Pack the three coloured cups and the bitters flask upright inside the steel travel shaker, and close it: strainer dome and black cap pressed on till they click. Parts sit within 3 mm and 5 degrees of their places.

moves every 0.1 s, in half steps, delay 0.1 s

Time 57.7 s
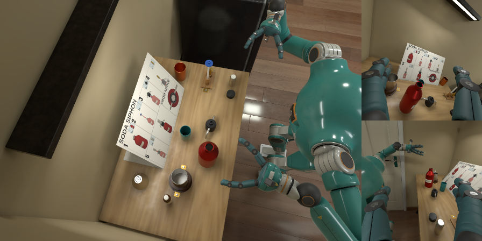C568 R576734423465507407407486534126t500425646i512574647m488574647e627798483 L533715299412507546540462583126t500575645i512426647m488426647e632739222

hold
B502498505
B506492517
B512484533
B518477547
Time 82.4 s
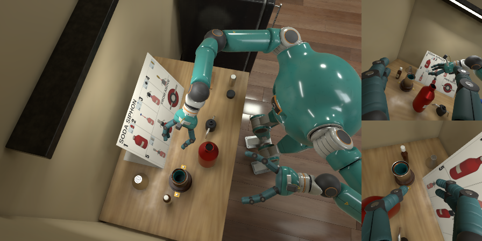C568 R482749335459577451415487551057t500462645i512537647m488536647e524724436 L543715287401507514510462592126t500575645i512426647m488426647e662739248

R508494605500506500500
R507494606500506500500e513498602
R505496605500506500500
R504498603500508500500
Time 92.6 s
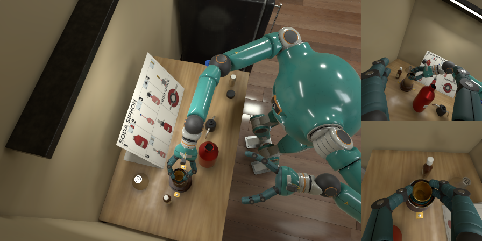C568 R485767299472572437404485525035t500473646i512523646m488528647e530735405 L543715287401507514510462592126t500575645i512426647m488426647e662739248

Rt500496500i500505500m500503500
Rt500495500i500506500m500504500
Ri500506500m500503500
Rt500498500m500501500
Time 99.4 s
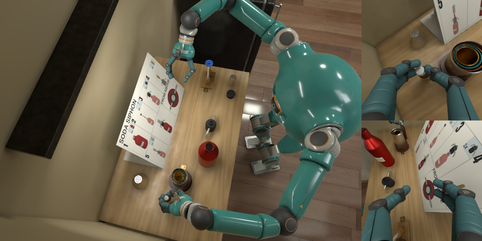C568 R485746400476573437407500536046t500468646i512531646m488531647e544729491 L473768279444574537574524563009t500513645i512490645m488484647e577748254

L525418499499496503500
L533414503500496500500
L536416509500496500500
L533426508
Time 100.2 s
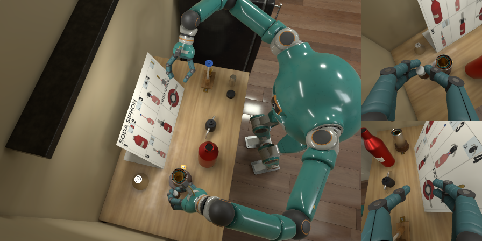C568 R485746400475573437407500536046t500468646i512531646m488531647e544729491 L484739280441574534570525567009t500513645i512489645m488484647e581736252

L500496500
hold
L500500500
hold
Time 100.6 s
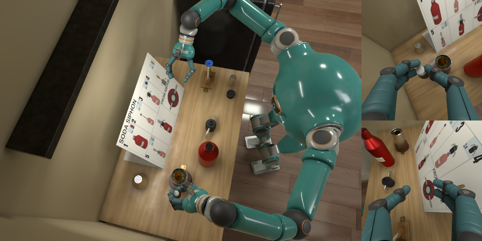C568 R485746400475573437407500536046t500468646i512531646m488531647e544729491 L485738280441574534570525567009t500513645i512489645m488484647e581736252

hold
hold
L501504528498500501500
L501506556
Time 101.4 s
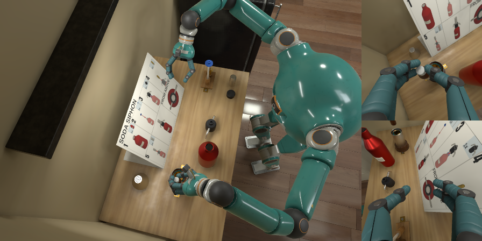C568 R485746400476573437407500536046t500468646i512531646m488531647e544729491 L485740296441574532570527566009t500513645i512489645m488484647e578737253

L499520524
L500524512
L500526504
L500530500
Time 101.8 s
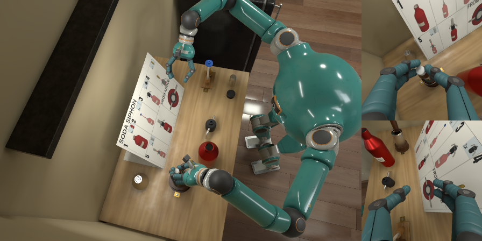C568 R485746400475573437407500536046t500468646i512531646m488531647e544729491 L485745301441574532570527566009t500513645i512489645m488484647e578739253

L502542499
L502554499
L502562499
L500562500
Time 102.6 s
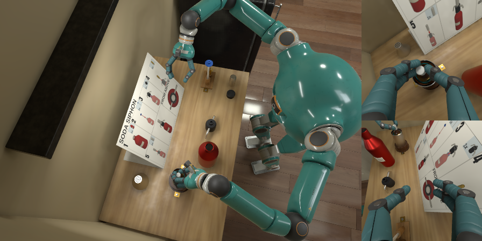C568 R485746400475573437407500536046t500468646i512531646m488531647e544729491 L485765301441574533570527566010t500514645i512489645m488484647e583747250

L500500500t500502500i500498500m500498500
Lt500503499i500496500m500497499
Lt500504499i500496500m500496499
Lt500503500
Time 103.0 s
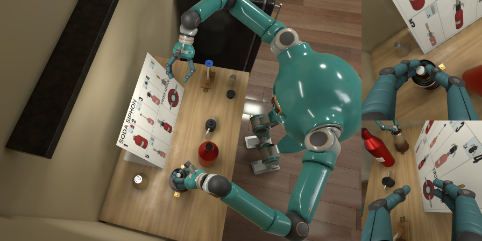C568 R485746400475573437407500536046t500468646i512531646m488531647e544729491 L485765301441574533570527566015t500516645i512487645m488481647e583747250

Lt500503500m500498500
Li500497501m500501500
Lt500502500i500497501
Li500497501
Li500498501
Li500498501
hold
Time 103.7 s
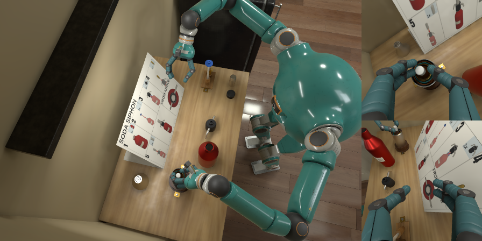C568 R485746400475573437407500536046t500468646i512531646m488531647e544729491 L485765301441574533570527566022t500520645i512481647m488480646e583747250

hold
L499500498t500496500i500504500m500503500
Li500505500m500504500
Lt500496500i500505500m500504500
Lt500496500i500504500m500504500
Lt500499500i500501500m500501500
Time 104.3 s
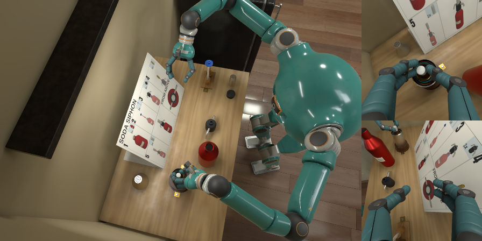C568 R485746400475573437407500536046t500468646i512531646m488531647e544729491 L485765301441574533570527566014t500516645i512486647m488484646e583747250

Lt500496499i500503499m500503499
Lt500493497i500505498m500506498
hold
Lt500493497i500505498m500507497
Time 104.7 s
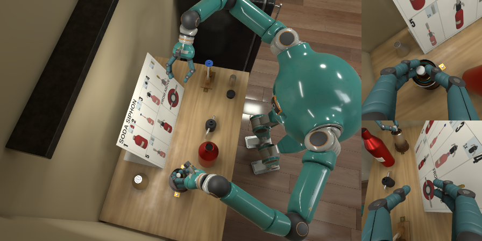C568 R485746400475573437407500536046t500468646i512531646m488531647e544729491 L485765301441574533570527566009t500514645i512490645m488484646e583747250

L500496500m500508498
L500494500t500494498
L501496502
L504498502m500508497
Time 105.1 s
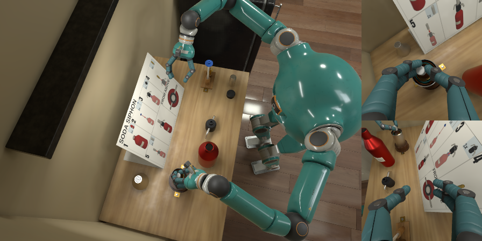C568 R485746400475573437407500536046t500468646i512531646m488531647e544729491 L485765301441574533570527566008t500513645i512493644m488484647e583747250

L503500501
L502502499
L500504500
Lt500495498m500506498
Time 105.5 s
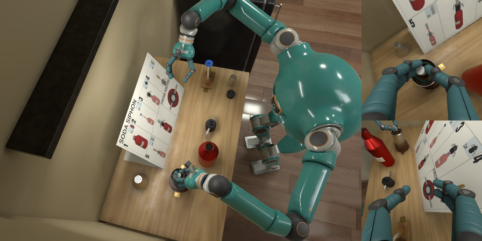C568 R485746400475573437407500536046t500468646i512531646m488531647e544729491 L486765301441574532570527566007t500513645i512493644m488485646e583747250

Lt500498499m500502499
Lt500501500i500499500m500499500
Lt500502500i500498500m500498500
Lt500504500i500496500m500497500
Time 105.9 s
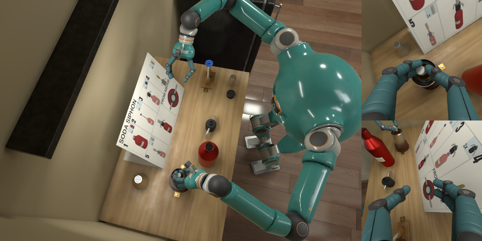C568 R485746400475573437407500536046t500468646i512531646m488531647e544729491 L486765301441574533570527566010t500515645i512492644m488483647e583747250

Li500496500m500497500
Lt500503500i500494501
Li500493502m500499500
Lt500502501i500494502
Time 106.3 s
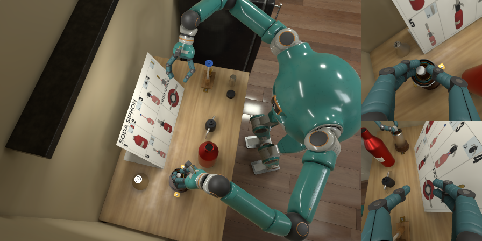C568 R485746400475573437407500536046t500468646i512531646m488531647e544729491 L486765301441574533570527566018t500518645i512487645m488480647e583747250

Li500495502m500501500
hold
Lt500501500
Li500498500
L498498501t500504500i500495500m500497500
L486484511t500512500i500487500m500488500
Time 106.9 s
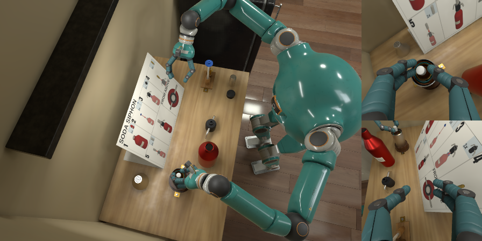C568 R485746400475573437407500536046t500468646i512531646m488531647e544729491 L486765301441574533570527566023t500521646i512481647m488481647e583747250

L469470519502498499500t500513500i500487500m500487500
L450468510503498498500
L434474496506500499500
L422490475506500499500e445496541
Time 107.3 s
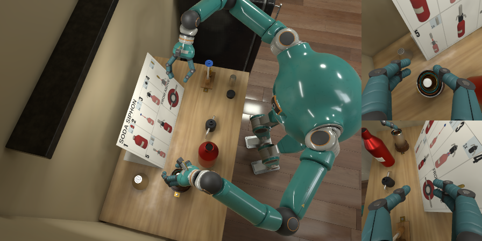C568 R485746400475573437407499536046t500468646i512531646m488531647e544729491 L475759303442574534570524567047t500533646i512468647m488468647e573746257

L415508461505498497500e446494545
L415526465505498497500
L415542477506498499500
L420552493504498500500
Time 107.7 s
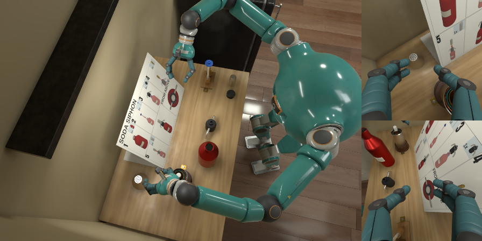C568 R485746400475573437407499536046t500468646i512531646m488531647e544729491 L456763296444574537570519568049t500534646i512468647m488468647e560746269

L430556505503498498500
L453546508
L473532505
L487518501501498502500
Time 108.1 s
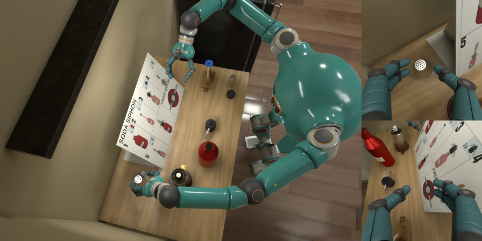C568 R485746400475573437407500536046t500468646i512531646m488531647e544729491 L446773297444574538570517569049t500534646i512468647m488468647e551747281

L491510501
L496506500
hold
hold
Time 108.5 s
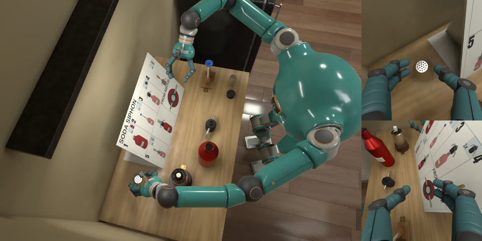C568 R485746400475573437407500536046t500468646i512531646m488531647e544729491 L444774298444573539570517570049t500534646i512468647m488468647e550747282

hold
hold
L490520506t500495500i500505500m500505500
L481540514499500498500
L482546513t500498500i500501500m500501500
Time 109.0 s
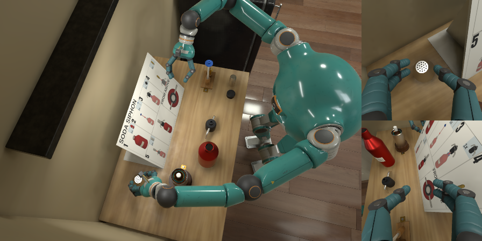C568 R486746400475573437407500536046t500468646i512531646m488531647e544729491 L442779299444574538570517570043t500531646i512471647m488471647e548748286

L488536507t500496499i500503499m500503499
L496522500t500499500i500501500m500501500
Lt500496499i500503499m500504499
L500500500t500494499i500505499m500505499
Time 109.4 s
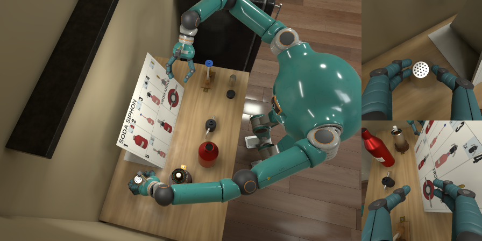C568 R485746400475573437407500536046t500468646i512531646m488531647e544729491 L441784300444574538570517570038t500528645i512473646m488473646e547749288

Lt500497500i500503500m500503500
Lt500496501i500503501m500504501
Lt500502501i500503501
Li500504500m500499500
Lt500497499i500501500m500502499
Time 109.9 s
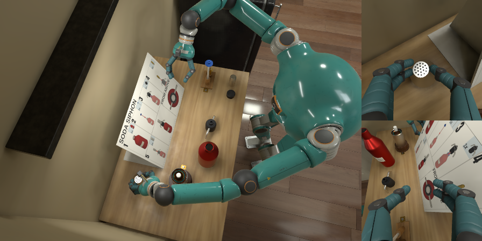C568 R485746400475573437407500536046t500468646i512531646m488531647e544729491 L441784300444574538570517570031t500526646i512478646m488476647e547749288

Lt500493498i500502499m500504498
hold
Lt500495499
Lm500505499
Lt500495499i500502500m500506499
hold
L500496500
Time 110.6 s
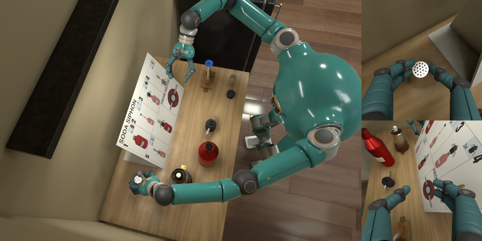C568 R485746400475573437407500536046t500468646i512531646m488531647e544729491 L441784300444574538570517570028t500523645i512479646m488476646e547749288

L501474502500494500500
L504444500500486500500
L515420493500480500500t500496499
L526406489500476500500e530470449
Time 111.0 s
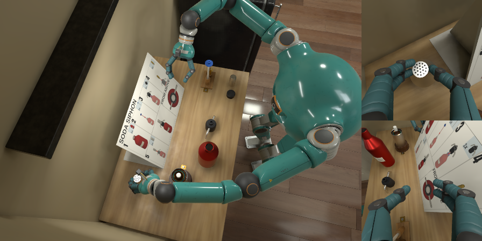C568 R485746400476573437407500536046t500468646i512531646m488531647e544729491 L442773299441574533563517576028t500523645i512479646m488476647e550747283

L542406484500474500500t500495499e538464439
L556410484500474500500m500507499
L569424490500474500500
L581432497500472500500i500502499
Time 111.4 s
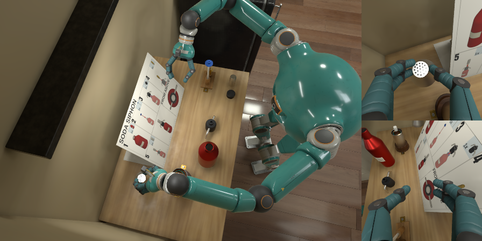C568 R485746400476573437407500536046t500468646i512531646m488531647e544729491 L454754296435574520547517587028t500523645i512479646m488476647e559740269

L589448507502472499500
L594460515502472499500
L595480524500472500500
L590498529500472500500
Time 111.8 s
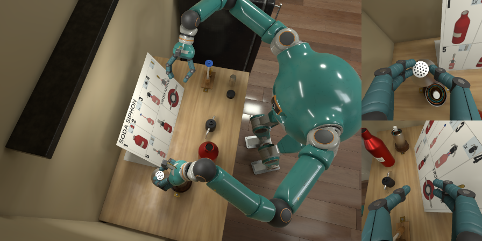C568 R485746400476573437407500536046t500468646i512531646m488531647e544729491 L474745298432573506527517595027t500523646i512480646m488477647e570736259

L566512520502480499500
L540518511502488499500e517494490
L518516506501494497500
L507508503500496500500
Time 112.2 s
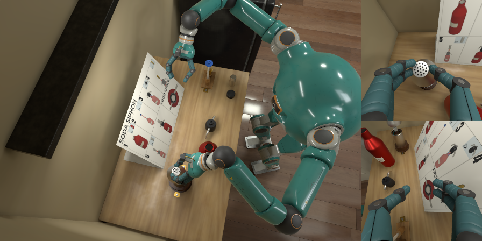C568 R485745400475573437407499536046t500468646i512531646m488531647e544728492 L485748301432573498516517597027t500523646i512480646m488477647e575735256

L504508502
hold
hold
hold
hold
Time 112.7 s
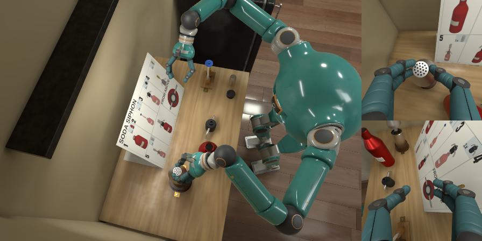C568 R485746400476573437407500536046t500468646i512531646m488531647e544728492 L485749301432573498515517597027t500523646i512480646m488477647e575736255

L500522500500500496500
L502542499500500493500
L502544499499500494500
L503538501
